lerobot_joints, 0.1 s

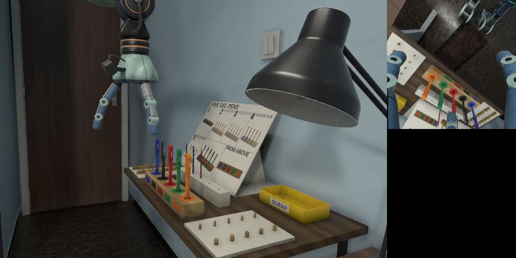R joints 20 -9 113 4 65 -111, 331 -108 232, 0 0 -100, 0 100 0, 142, tips 0 -82 147, 71 41 147, -71 41 147. Torso joints 155. Base. Camera 42 -693 309, 60 79 -13, 79 -61 2
{"j1.pos": 19.5, "j2.pos": -8.7, "j3.pos": 112.6, "j4.pos": 4.1, "j5.pos": 65.5, "j6.pos": -110.9, "grip.pos": 100, "thumb_x.pos": 0.0, "thumb_y.pos": -81.8, "thumb_z.pos": 146.7, "index_x.pos": 70.7, "index_y.pos": 40.7, "index_z.pos": 146.7, "middle_x.pos": -70.8, "middle_y.pos": 40.7, "middle_z.pos": 146.7, "t1.pos": 155.0, "forward.pos": 0.0, "left.pos": 0.0, "turn_left.pos": 0.0}

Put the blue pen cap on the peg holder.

{"j1.pos": 20.0, "j2.pos": -9.1, "j3.pos": 112.9, "j4.pos": 4.4, "j5.pos": 65.4, "j6.pos": -111.5, "grip.pos": 100, "thumb_x.pos": 0.0, "thumb_y.pos": -81.8, "thumb_z.pos": 146.7, "index_x.pos": 70.7, "index_y.pos": 40.7, "index_z.pos": 146.8, "middle_x.pos": -70.7, "middle_y.pos": 40.7, "middle_z.pos": 146.8, "t1.pos": 155.0, "forward.pos": 11.1, "left.pos": 5.1, "turn_left.pos": 0.0}
